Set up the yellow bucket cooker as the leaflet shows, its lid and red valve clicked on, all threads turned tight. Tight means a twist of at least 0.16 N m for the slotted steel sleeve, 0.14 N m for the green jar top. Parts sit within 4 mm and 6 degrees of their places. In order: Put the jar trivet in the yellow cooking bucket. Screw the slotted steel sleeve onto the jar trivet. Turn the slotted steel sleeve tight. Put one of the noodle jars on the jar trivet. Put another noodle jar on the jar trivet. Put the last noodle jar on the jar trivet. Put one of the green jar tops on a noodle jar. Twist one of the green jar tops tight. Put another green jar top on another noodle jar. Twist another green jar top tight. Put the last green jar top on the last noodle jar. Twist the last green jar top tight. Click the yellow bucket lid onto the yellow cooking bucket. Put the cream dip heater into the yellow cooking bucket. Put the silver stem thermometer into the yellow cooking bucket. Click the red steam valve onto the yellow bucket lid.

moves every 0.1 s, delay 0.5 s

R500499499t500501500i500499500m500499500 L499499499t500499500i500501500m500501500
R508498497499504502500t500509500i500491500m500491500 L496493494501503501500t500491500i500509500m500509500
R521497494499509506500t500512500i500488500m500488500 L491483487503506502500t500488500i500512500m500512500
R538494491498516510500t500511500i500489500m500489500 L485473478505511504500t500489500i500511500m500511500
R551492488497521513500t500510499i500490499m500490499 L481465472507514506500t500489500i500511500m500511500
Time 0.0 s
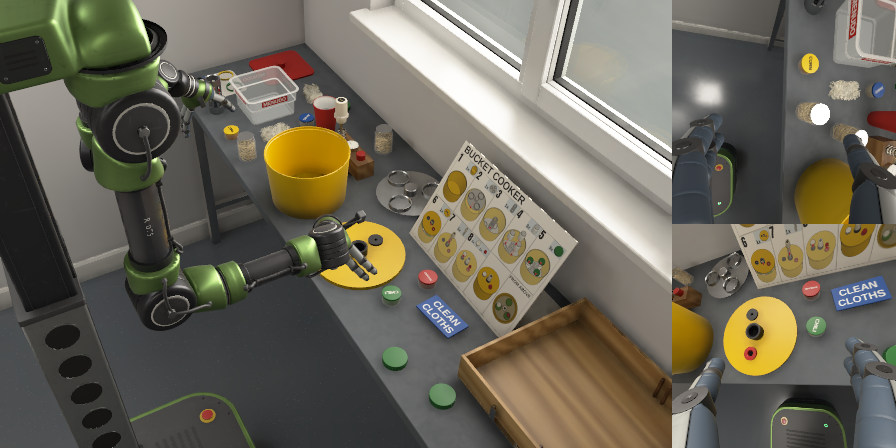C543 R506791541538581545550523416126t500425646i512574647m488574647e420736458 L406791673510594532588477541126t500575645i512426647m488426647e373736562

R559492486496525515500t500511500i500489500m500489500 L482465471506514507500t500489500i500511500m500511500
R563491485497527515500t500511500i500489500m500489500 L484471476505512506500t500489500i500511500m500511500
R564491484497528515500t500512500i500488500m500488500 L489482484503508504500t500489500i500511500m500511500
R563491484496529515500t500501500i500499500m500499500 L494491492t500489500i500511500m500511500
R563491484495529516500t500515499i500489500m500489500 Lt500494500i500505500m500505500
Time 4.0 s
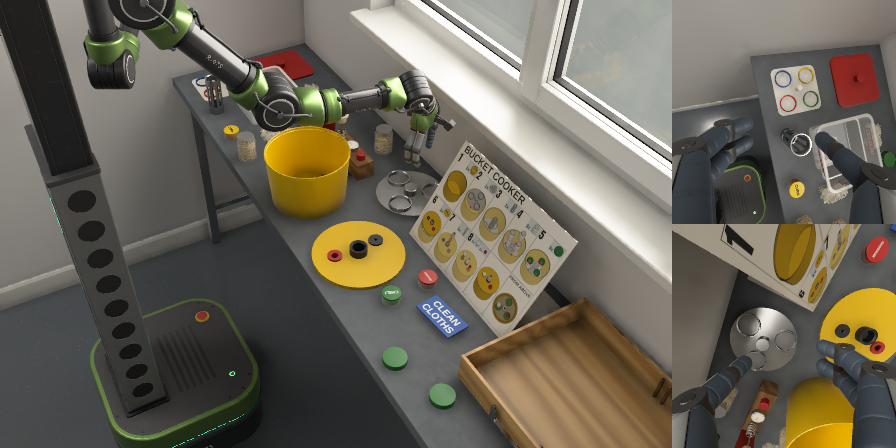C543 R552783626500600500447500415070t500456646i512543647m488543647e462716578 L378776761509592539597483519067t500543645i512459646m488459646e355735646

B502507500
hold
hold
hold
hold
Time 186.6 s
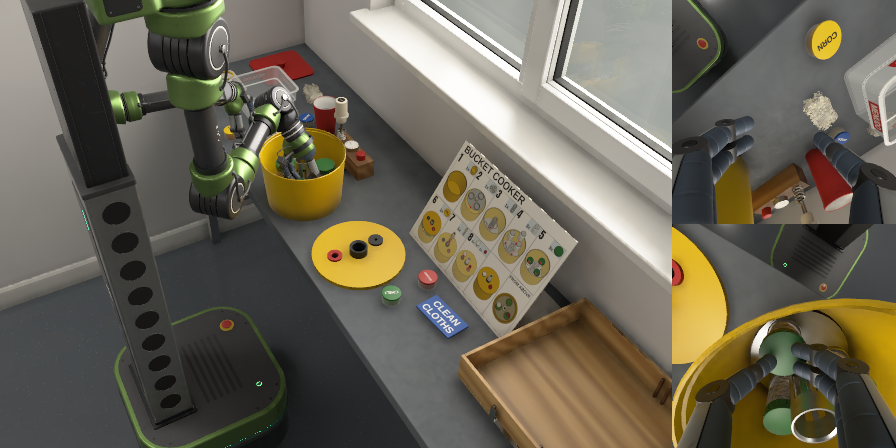C543 R473809626500600501415500553016t500483645i512516646m488517646e431758553 L432809691527594522522471593065t500541645i512460647m488460647e336747626

R500499500
hold
hold
R500500499500494500500t500496500i500504500m500504500
R499500499500488500500t500487500i500512500m500512500
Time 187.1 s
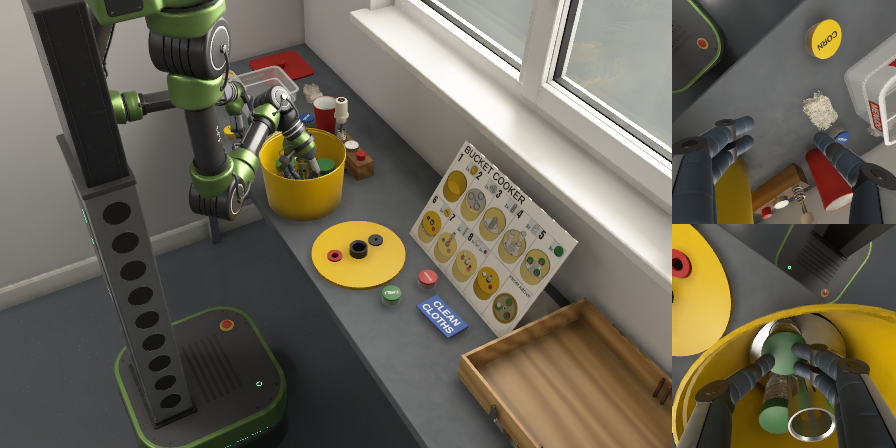C543 R473808625500600499407500537018t500482646i512517646m488517647e431758550 L432809691527594522522471593065t500541645i512460647m488460647e336747625

R499500499500484500500t500480500i500520500m500520500
R499500499500482500500t500482500i500518500m500518500
R500500500501482500500i500512500m500512500
R500500500501482500500
R500500499500482500500
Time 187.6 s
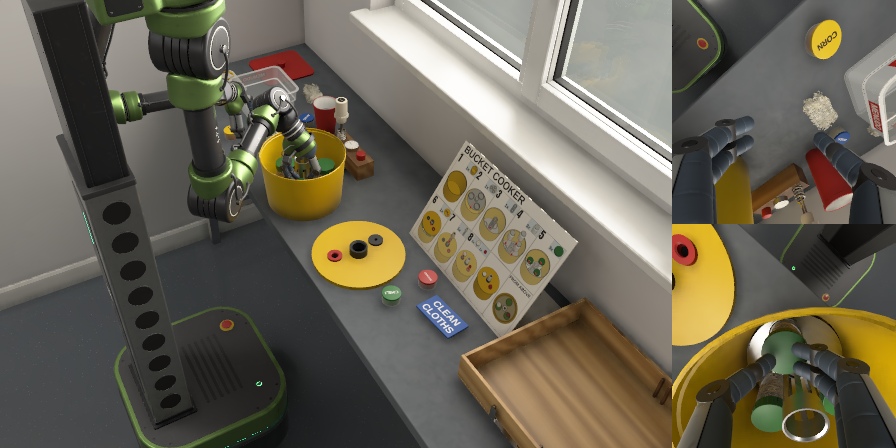C543 R473808626500600500405500530018t500482646i512517646m488517647e430758549 L432809691527594522522471593065t500541645i512460647m488460647e336747625

R500500499500483499500
R500504500500488500500
R500508499
R499510500
R499510499
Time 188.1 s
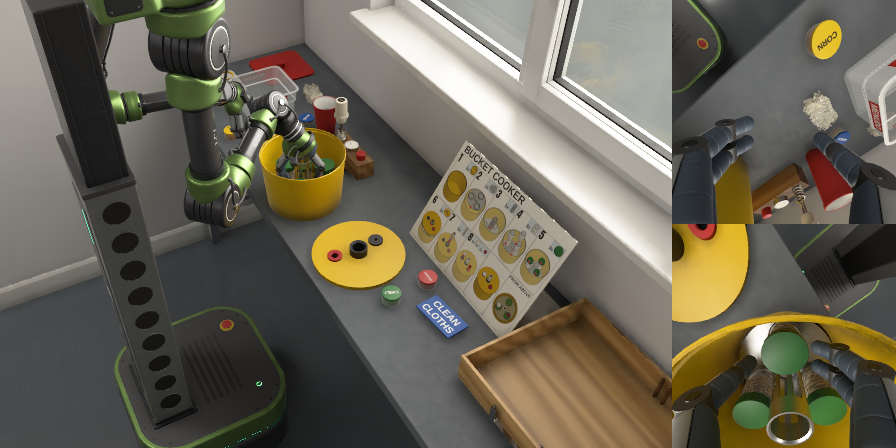C543 R473808626500600500400500504059t500461646i512538647m488538647e429758545 L432809691527594522522471593065t500541645i512460647m488460647e336747625

R499507500
hold
hold
hold
Rt500504500i500496500m500496500
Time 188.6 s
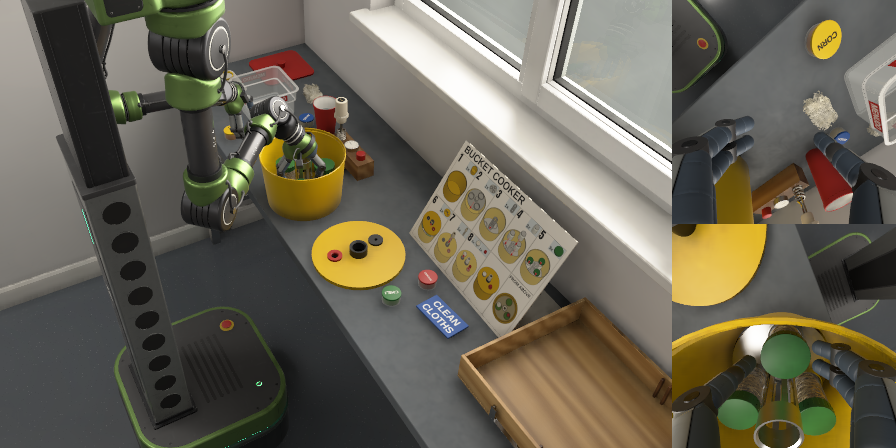C543 R473810625500600499401500488061t500460646i512538647m488538647e428758542 L432809691527594522522471593065t500541645i512460647m488460647e336747625

Rt500511500i500489500m500489500
Rt500513498i500490499m500490499
Rt500500499i500499500m500499500
Rt500520494i500485497m500485496
Rt500538485i500471491m500470491
R500501499t500548475i500461485m500460485
